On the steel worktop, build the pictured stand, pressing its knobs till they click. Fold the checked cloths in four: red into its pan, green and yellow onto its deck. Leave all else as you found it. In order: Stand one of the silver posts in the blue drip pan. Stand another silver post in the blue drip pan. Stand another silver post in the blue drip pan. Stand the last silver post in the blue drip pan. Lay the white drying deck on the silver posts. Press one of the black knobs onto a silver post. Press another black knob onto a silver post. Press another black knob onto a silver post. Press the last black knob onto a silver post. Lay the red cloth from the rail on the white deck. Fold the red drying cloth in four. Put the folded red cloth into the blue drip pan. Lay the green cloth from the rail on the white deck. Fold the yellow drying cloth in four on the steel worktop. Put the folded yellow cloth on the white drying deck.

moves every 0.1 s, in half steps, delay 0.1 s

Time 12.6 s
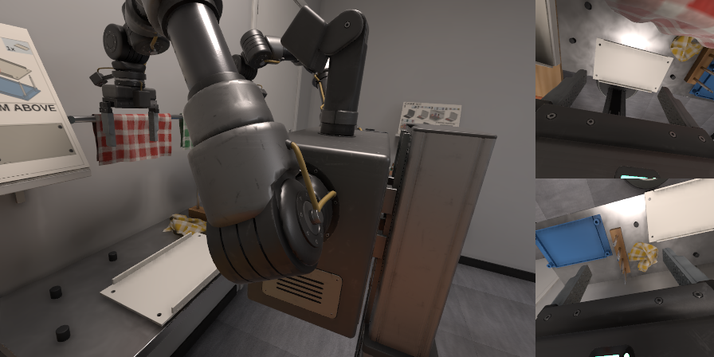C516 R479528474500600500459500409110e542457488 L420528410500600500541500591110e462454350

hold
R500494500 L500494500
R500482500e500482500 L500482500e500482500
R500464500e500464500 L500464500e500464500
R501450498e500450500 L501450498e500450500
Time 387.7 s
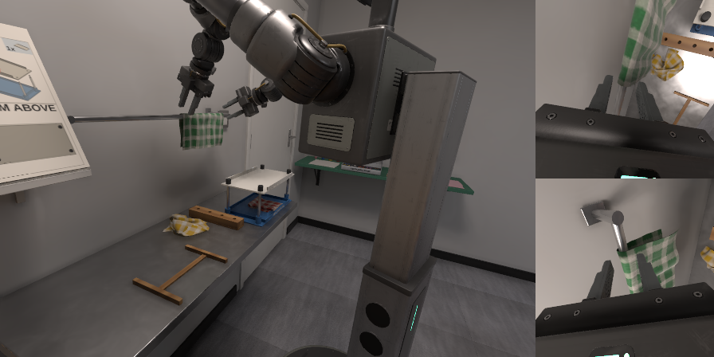C516 R458512531416547528543588480037e559452552 L431510482460586530579550464037e441428407

R477514507 L490520506
R475514506 L490520506
R477512507 L490522506
R480510506499500502500 L492518507499502502500
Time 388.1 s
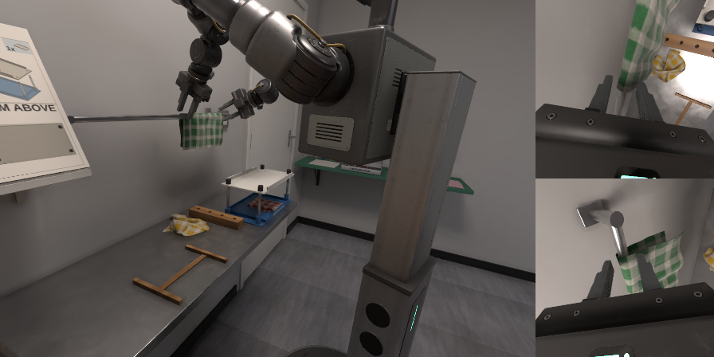C516 R453515532416547528543588480037e556455552 L429514483460586530579550464037e439431408

R484508506 L495514506
R489504504 L498510504
hold
hold
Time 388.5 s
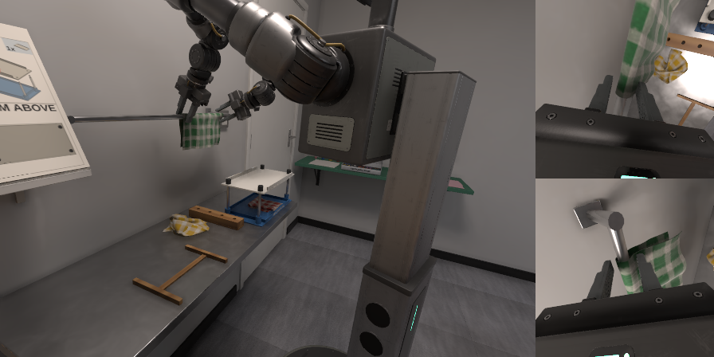C516 R450516533416547528542588480037e555457552 L428517484459586530578550463037e438433410

R501500498
hold
hold
hold
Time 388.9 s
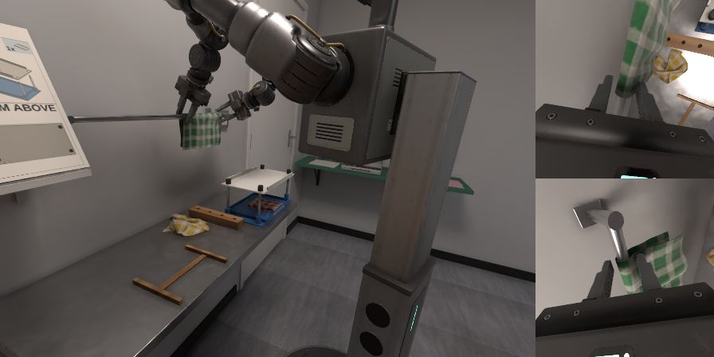C516 R450516533416546528542588480037e555458552 L428517484459586530578550463037e438433410

hold
hold
hold
hold
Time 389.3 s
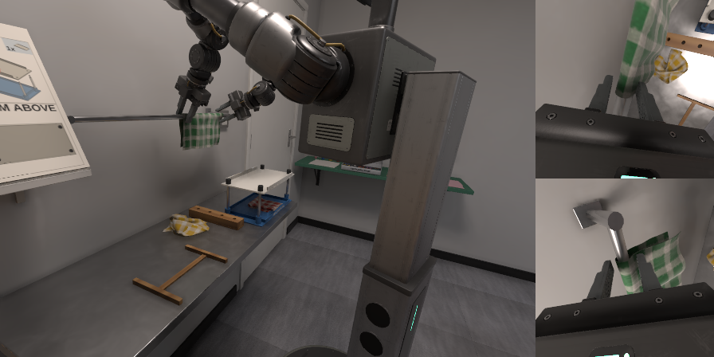C516 R450516533416547528542588480037e555458552 L428517484459586530578550463037e438433410

hold
hold
hold
L500500500
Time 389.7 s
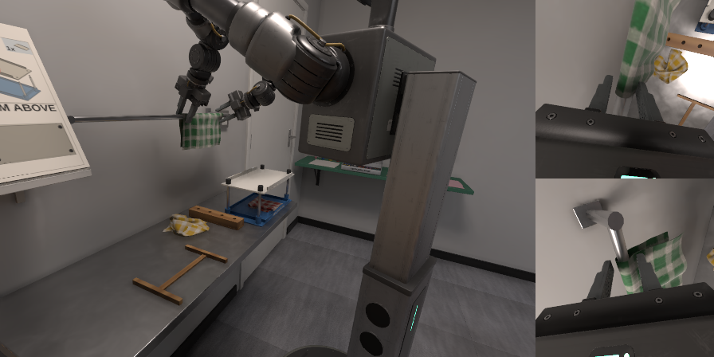C516 R450516533416547528542588480037e555458552 L428517484459586530578550463037e438433410

hold
hold
hold
hold
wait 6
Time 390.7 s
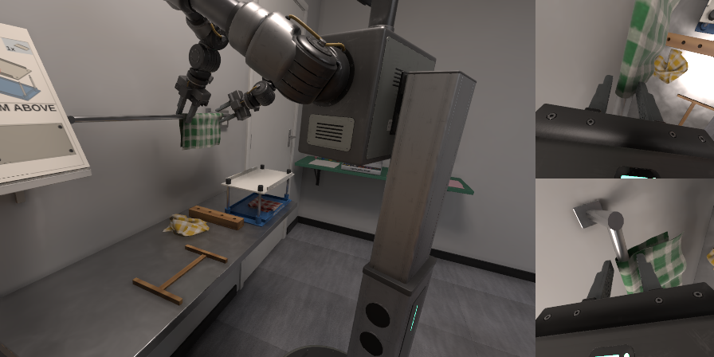C516 R450516533416546528542588480037e555458552 L428517484459586530578550463037e438433410

hold
R500500500500500500497 L499498502500500500497
R500500500500500500496 L497498501
hold
R500500500500500500497 L500500500500500500497
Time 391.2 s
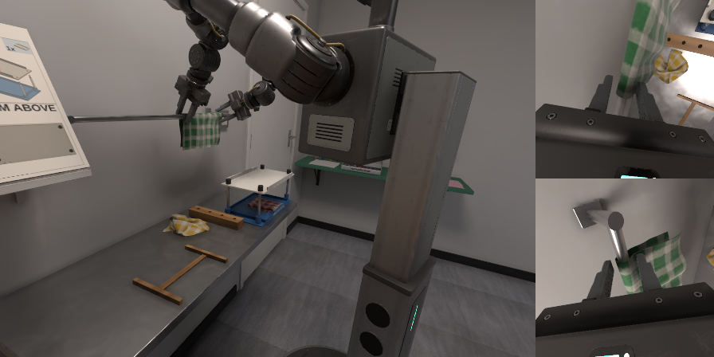C516 R450516533416547528542588480033e555458552 L427517484459586530578550463034e438433410

hold
R500500500500500500497 L500500500500500500497
hold
R500500500500500500497 L500498500500500500497
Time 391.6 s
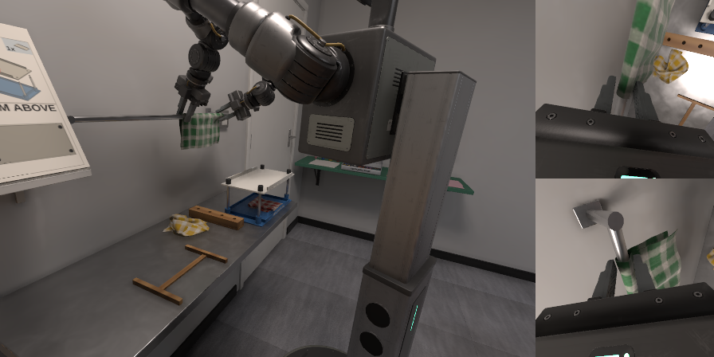C516 R450516533416547528542588480027e555458552 L427517484459586530578550463028e438433410

hold
R501498498500500500497 L500498500500500500497
hold
R500498500500500500497 L500500500500500500497
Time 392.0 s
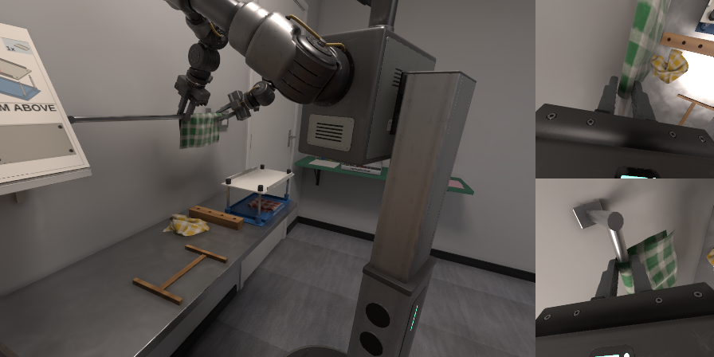C516 R450516533416547528542588480021e555458551 L427517484459586530578550463022e438433410

hold
L500500500502500501497
Le505494498
hold
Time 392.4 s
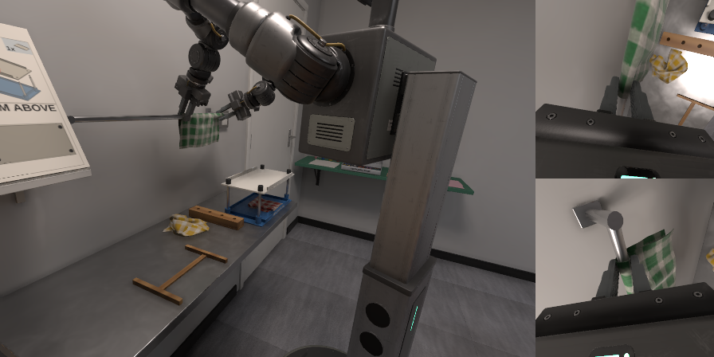C516 R450516533416547527543588480019e555458551 L428517484459586530578550463019e438433410

hold
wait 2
R500498500 L500498500
R503498499 L500496500
R503496499
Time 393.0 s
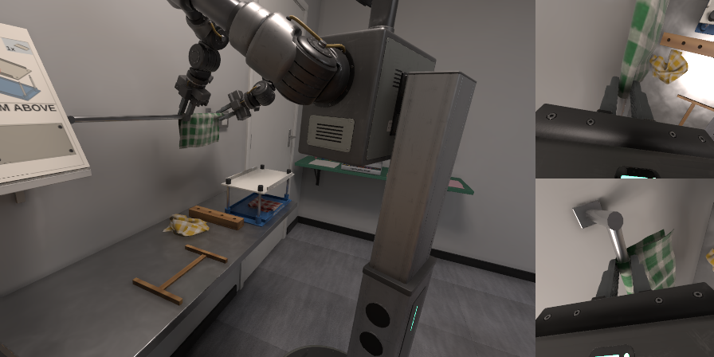C516 R450516533416547527543588480019e555458551 L428517484459586531578550463019e439433410

R504496500 L501494498
R505496498 L501492498
R505496498502500501497 L501492498
R504496497500500500496 L501492498
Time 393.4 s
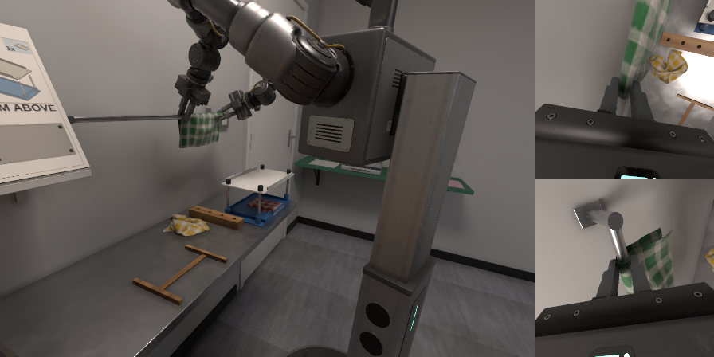C516 R451516533416547527543588480019e555457552 L428516484459586531578550463019e439432409

R503496499500500500508 L501492498
R503496499 L501492498
R505496498 L501492498
R505496498 L503492499
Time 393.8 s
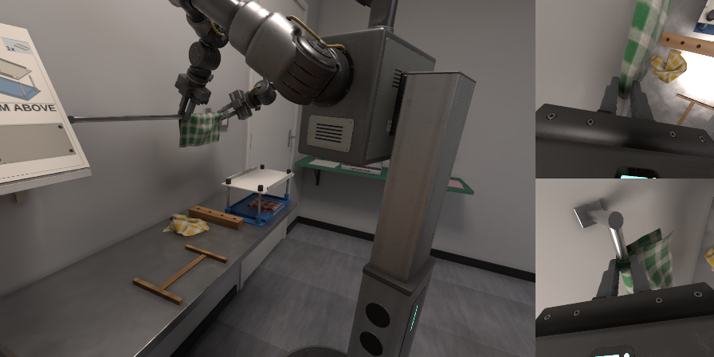C516 R451515533416547527543588480019e555457552 L428516483460586531578550463019e439432409

R505496498 L503492499
R505496498 L503492499
R505496498 L501492498
R504496500500500500508
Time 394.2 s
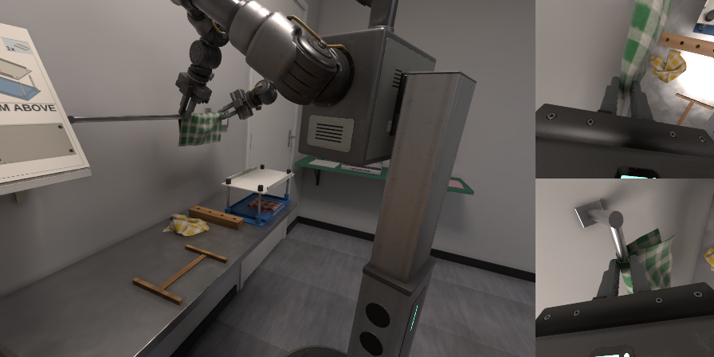C516 R452515532416547527543588480018e556457552 L429514483459586531578550463018e439431409

R503498499500500500500e499492497 L498498499500500500497
L500498500500500500496
R501500498500500500497 L501496498
R503500499 L499498497500500500497
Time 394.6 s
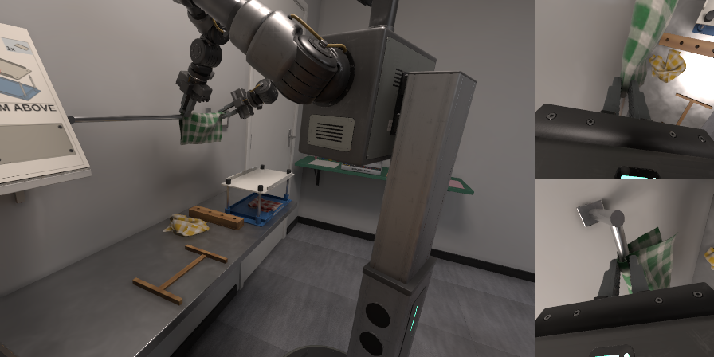C516 R453514532416547527543588480013e556455552 L429513483459586531578550463013e440430408

R504498500500500500497 L501498498
L501496498500500500497
R503498499 L503496499
R504498497 L503496499
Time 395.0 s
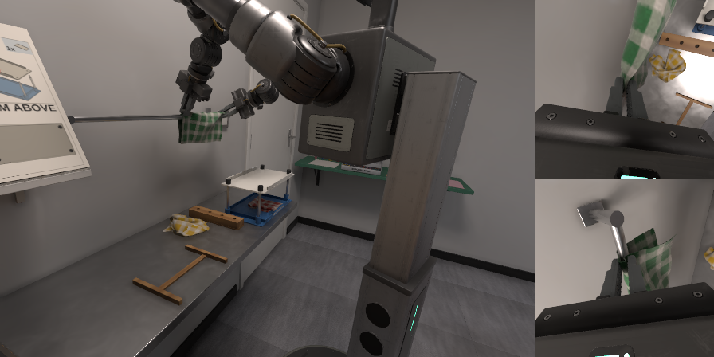C516 R454514532416547528542588480012e557455552 L429513483459586531578550463006e440430408

R505498498 L503496499500500500497
R505498498
L504502497498500499500
R501498498
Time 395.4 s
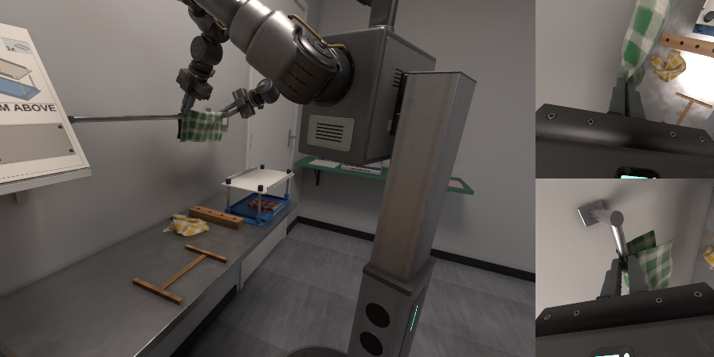C516 R454514532416547528542588480012e557455552 L430512482459586531578551463003e440430408

hold
L500500500500500500508
R500500500 L500500500
hold
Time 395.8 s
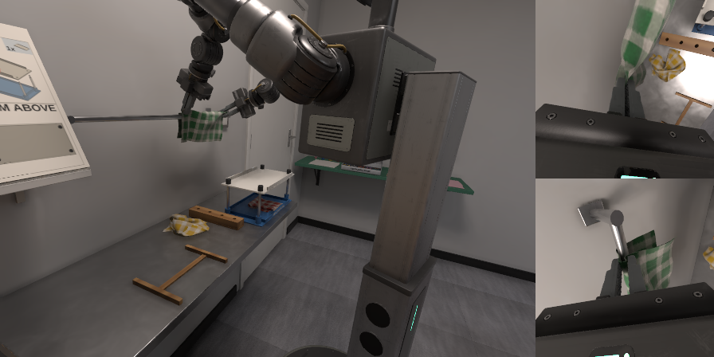C516 R454513532416547527543588480012e557455552 L430512482459586531578550463003e440429408

hold
hold
hold
hold
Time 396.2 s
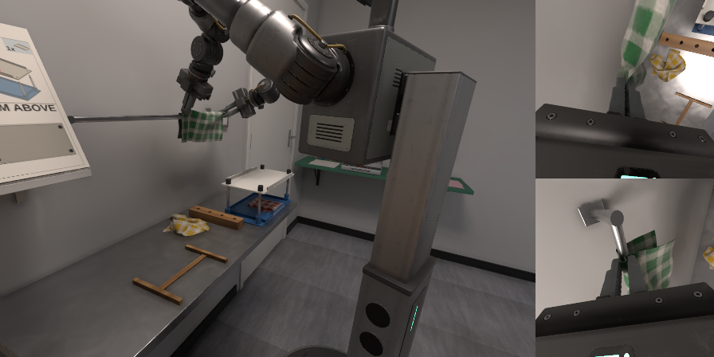C516 R455513532416547527543588480012e557455552 L430512482459586531578550463003e440429408

hold
hold
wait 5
R500500500500500500496 L500500500500500500504
hold
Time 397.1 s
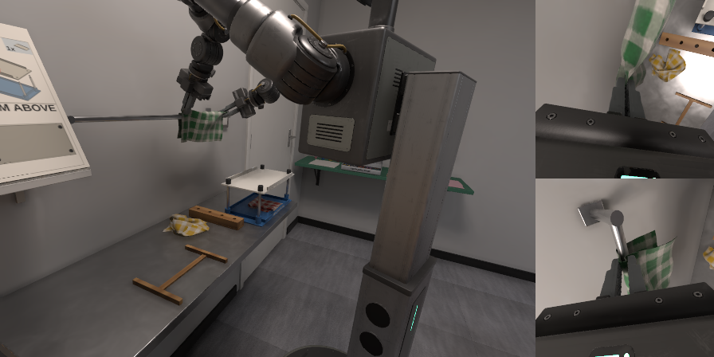C516 R455513532416547527543588480012e557455552 L430512482459586531578550463003e440429408

hold
hold
hold
R500500500500500500497
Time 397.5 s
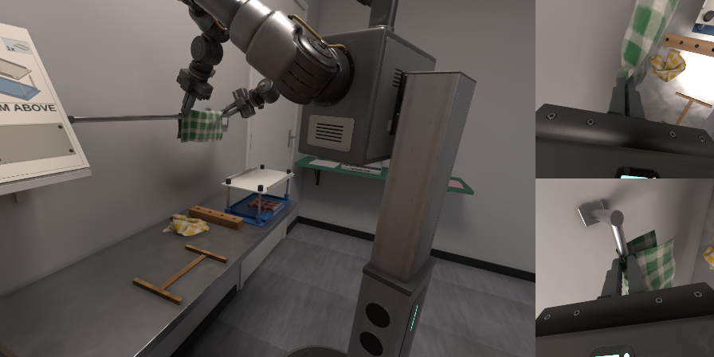C516 R455514532416547527543588480010e557455552 L430512482459586531578550463003e440429408

hold
hold
hold
hold
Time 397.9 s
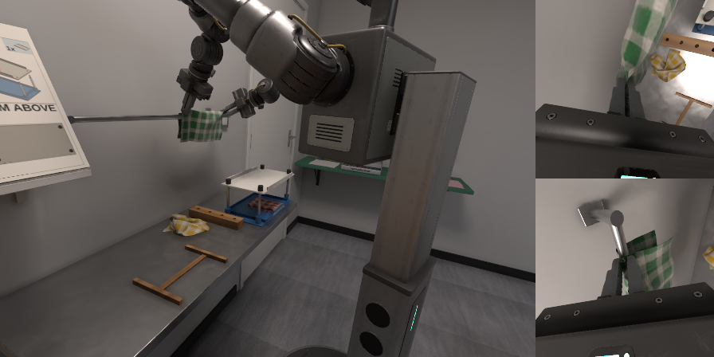C516 R454514532416547527543588480010e557455552 L430512482459586531578550463003e440429408

hold
hold
hold
hold
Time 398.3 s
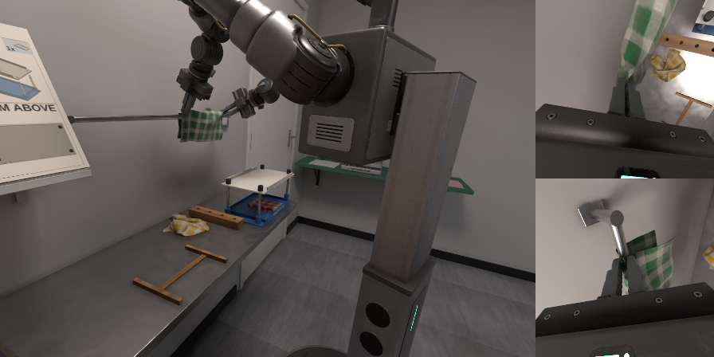C516 R454514532416547527543588480010e557455552 L430512482459586531578550463003e440429408

hold
hold
hold
hold
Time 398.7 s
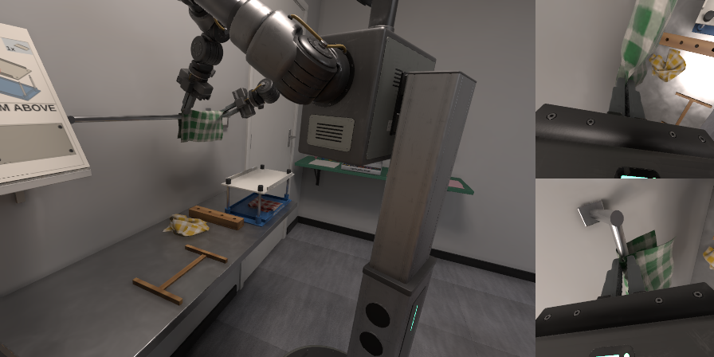C516 R454514532416547527543588480010e557455552 L430512482459586531578550463003e440429408

hold
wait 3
R500498500500500500495
hold
hold
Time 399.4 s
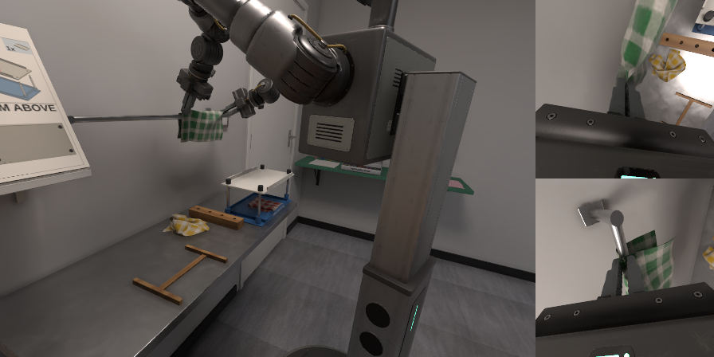C516 R454514532416547527543588480010e557455552 L430512482459586531578550463003e440429408

hold
hold
hold
R505494498499500497504 L505496498498500499500
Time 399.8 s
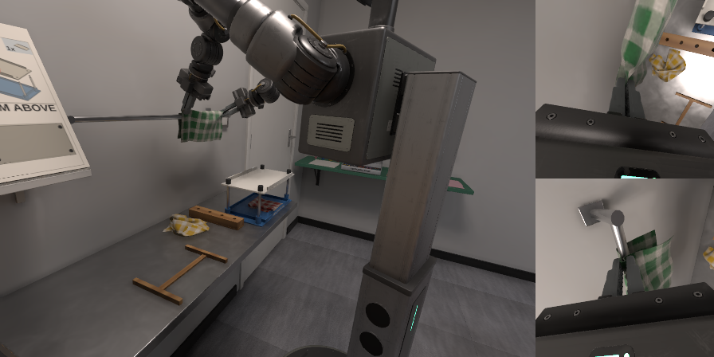C516 R454513532416547527543588480008e557454552 L430512482459586531578550463003e440429408

R510486498497500492500 L511490496
R518474495493500483500 L522480495499500497500
R527464495489502477504 L530470492498500495500
R535460492487502472500 L538466490498500495500
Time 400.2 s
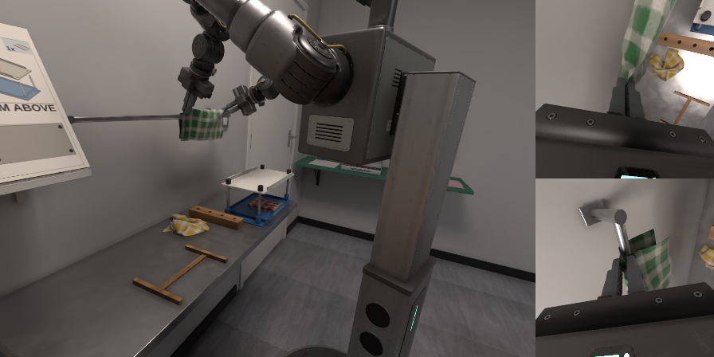C516 R456511531419552526547585478009e558451551 L431510482460586530579549463003e441428408

R540462490487502472500 L544468488498500495500
R547470489487500472500 L550476488498500495500
R554480490486500473500e525456490 L554480490497502492500
R558486490486500473500 L558486490497502492500
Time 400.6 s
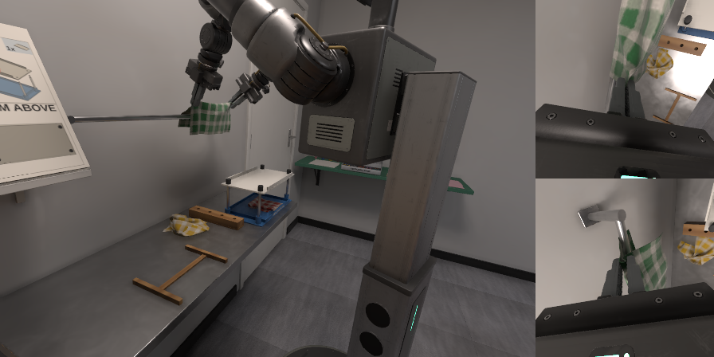C516 R464504529430568522562573471009e561441548 L440504480463588529580546462003e444423406

R560490491488500474500 L558488490497500492500e521476501
R556494494487498476500 L556494494498500495500
R551502500488498479500 L551500500498500495500
R541514515490498484500 L543514516498502495500
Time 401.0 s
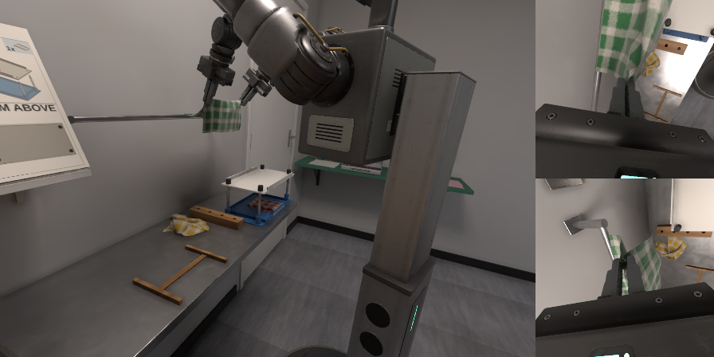C516 R475502528442580515573559465009e567435548 L451502478467590528582542461003e448419407

R533526529493500488500 L533526529499500493500
R526536539494500490500 L526536539
R524538543495500491500 L524538543500500496500
R525538541495498491500 L525538541
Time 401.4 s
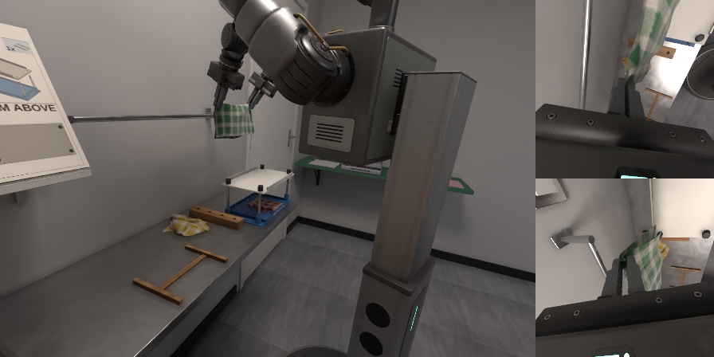C516 R482506532450586510578550462009e571437552 L458506482471592528583539461003e450420414

R526538539495500491500 L526536539499502497500
R526538539495500491500 L526536539499502497500e512518553
R523536540497500492500 L525536541500500496500e513518551
R522536542495500491500 L525538541
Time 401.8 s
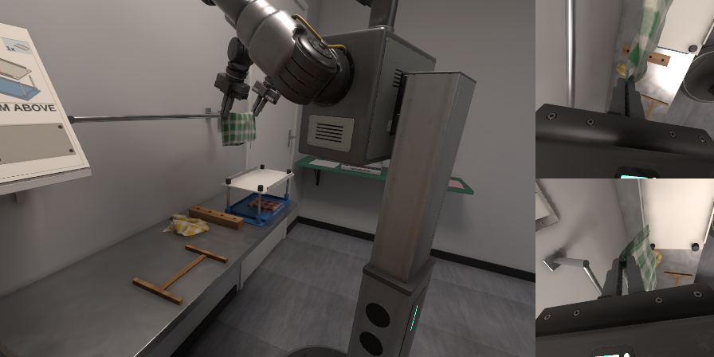C516 R487513540456589507581543461009e575442557 L463513490472592527584537460003e452424425

R524538543495500491500 L523536540500500496500
R523538540495500493500e517518515 L523536540
R523538540496500494500 L522538542
R519538540498500495500 L519538540501500498500
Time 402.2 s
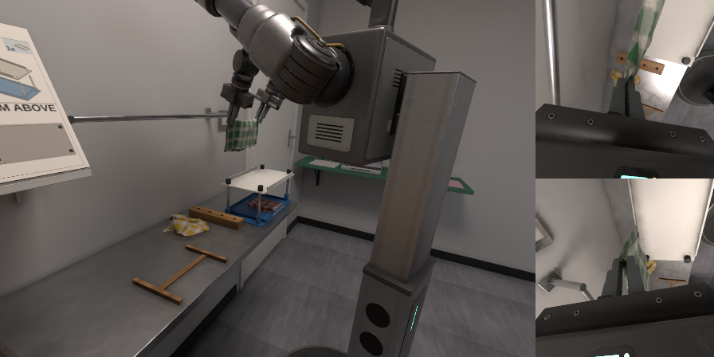C516 R492521549461592504584537460009e578447560 L468521499475593526585534460003e454429435

R516540541498500495500 L514540540499500497500
R509540542 L510540540
R506542543499500497500 L507542541499502497500
R506542543 L507542541
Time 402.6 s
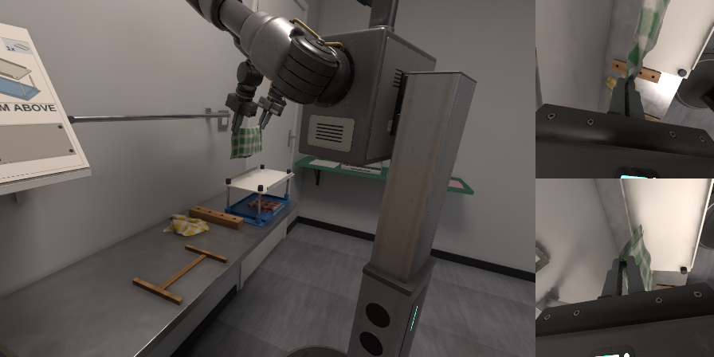C516 R495529557464593502585534459009e580451563 L471529507476594526585533460003e456435445

R507542541 L505542540501500498500
R505542540498500499500 L507542541501500498500e516532536
R507542541499500497500 L507542541
R505540540 L505542540499500497500
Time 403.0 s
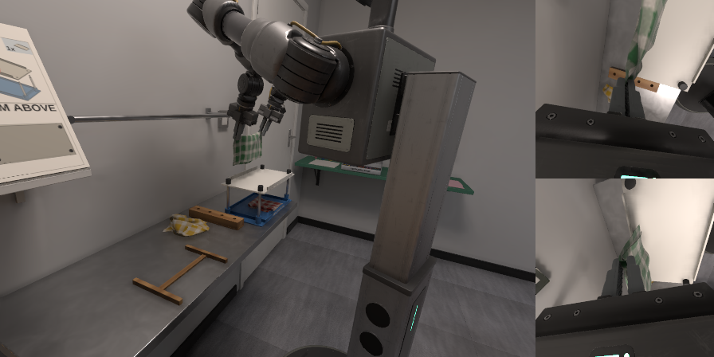C516 R496537565465594501585533459009e580457565 L472537515477594526586532459003e459442452

R504536538 L505538536
R504528529 L502528528
R505520518 L503518517
R503508508500500500500 L503508508
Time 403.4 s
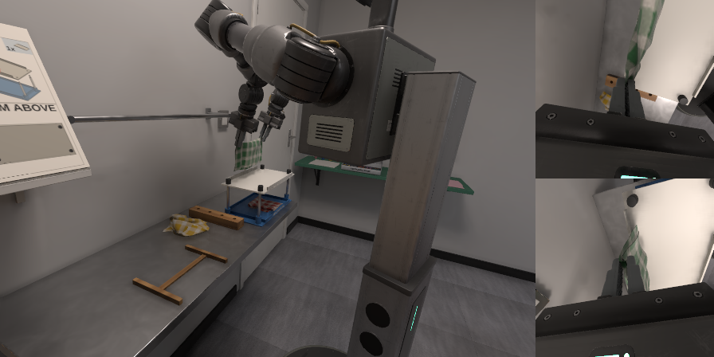C516 R497545572466594501586532459009e580462566 L473545522479594525586530459003e462449458

hold
hold
R498500499
hold
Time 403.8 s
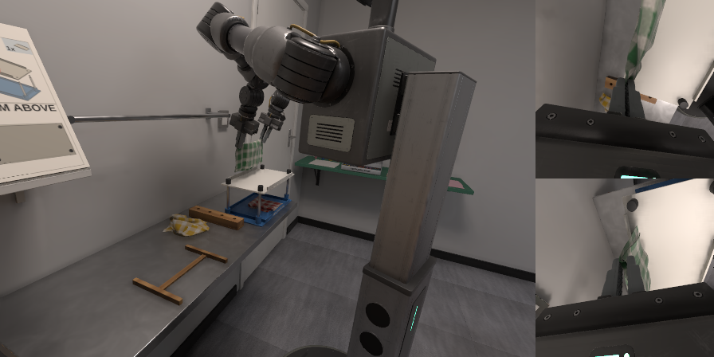C516 R497546573466594501586532459009e580463566 L473546523478594526586531459003e462450459

hold
R500506500 L499506502
R498512499498500499500 L499512502
R498522499 L497522501
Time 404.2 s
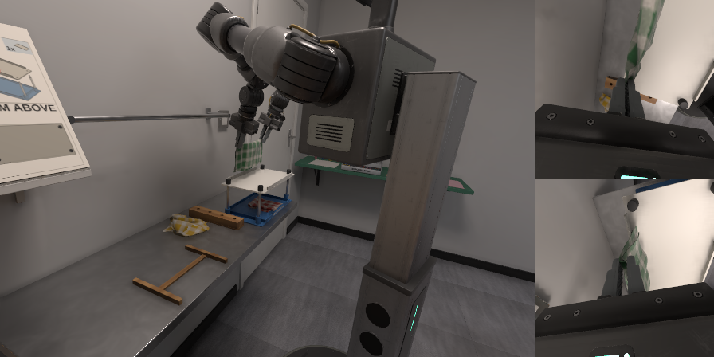C516 R497546574466594501586532459009e580463566 L473546524478594526586531459003e462450459

R497528501 L497528501
R500532500 L500530500
R504530497e496508500 L505530498
R512528494e501510503 L512526494
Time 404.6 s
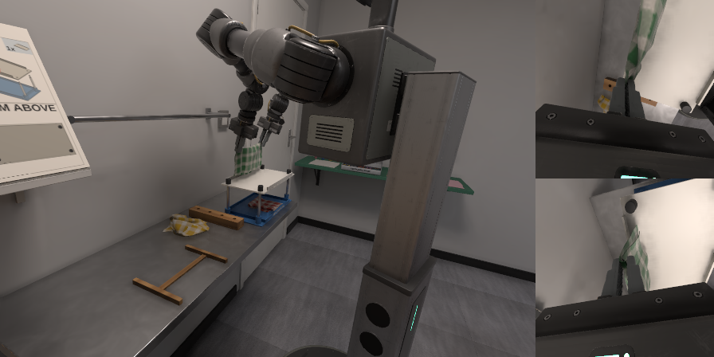C516 R496551574466594500586531459009e579467567 L473551524479594525586531459003e462454460

R518522491 L518524491
R520522490 L521524488
R520522490500500500500 L520524490
R520524490 L520522490
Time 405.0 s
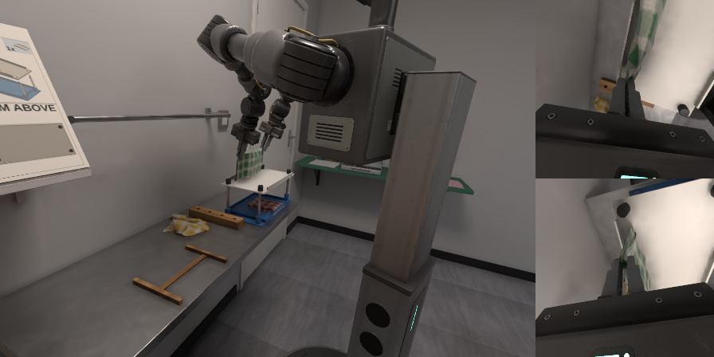C516 R499556572466594500586531459009e580469568 L476556522478594526586531459003e462458462

R523524489 L520522490
R523522489 L523522489e509510509
R523520489 L523522489e509508509
R522520491 L523520489
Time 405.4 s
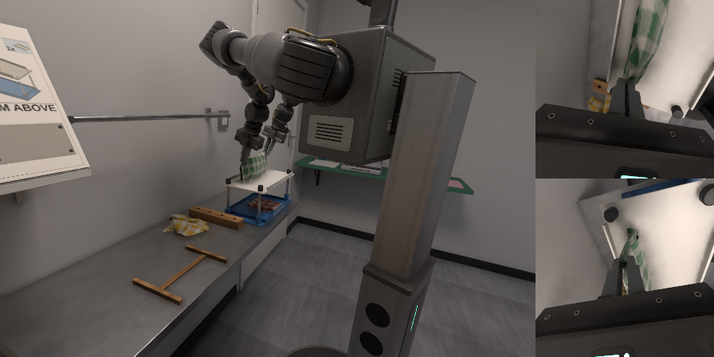C516 R503561570466594500586531459009e584471569 L480561521479594525586531459003e463460464

R521522488 L523522489
R521524488 L521522488
R521522488 L520522490
R522520491 L521522488
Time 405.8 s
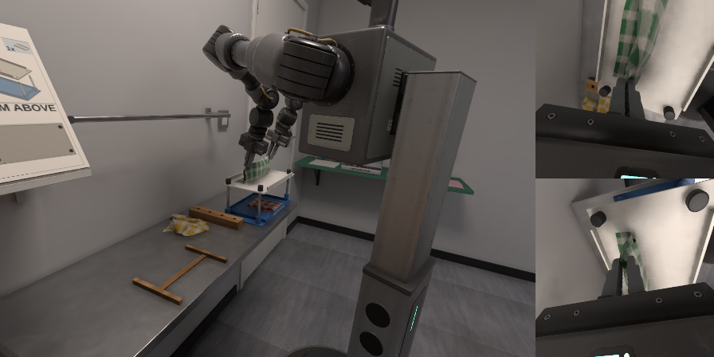C516 R508565568466594500586531459009e587474570 L484565519478594526586531459003e465463466

R523522489 L521522488
R523522489 L523522489
R523522489 L523522489
R520520490 L523520489
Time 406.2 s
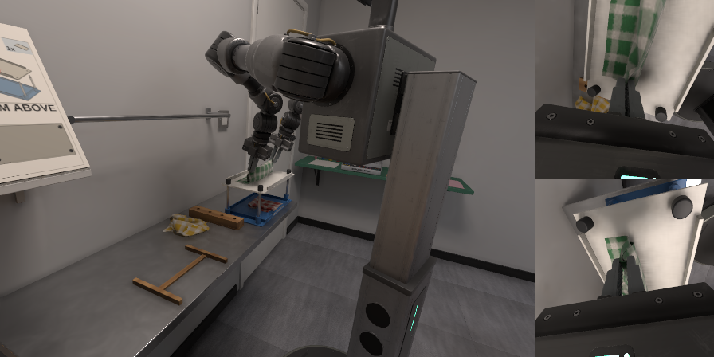C516 R512570566466594500586531459009e590476571 L488570516478594525586531459003e467466468

R520520490 L521520488
R523520489 L523522489
R523522489 L523522489
R523522489 L523520489e502534505
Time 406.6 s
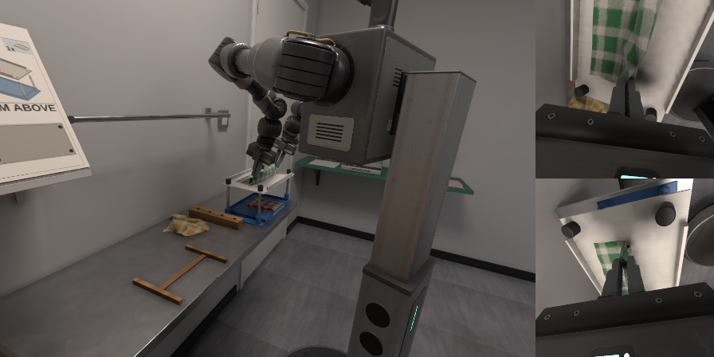C516 R516574564466594500586531459009e594479572 L493574514478594526586531459003e469470469

R523520489 L520520490
R521520488 L520520490
R521520488e510506503 L520520490
R518516491 L520516490
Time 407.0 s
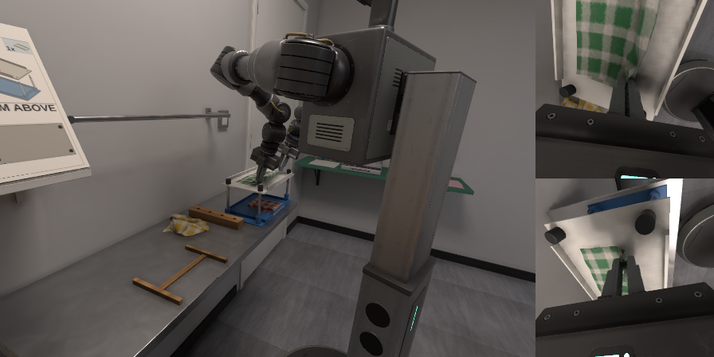C516 R521578562466594500586531459009e597482572 L497578512478594525586531459003e470475471

R514510494 L515512492
R506506496 L509506495
hold
R500500500
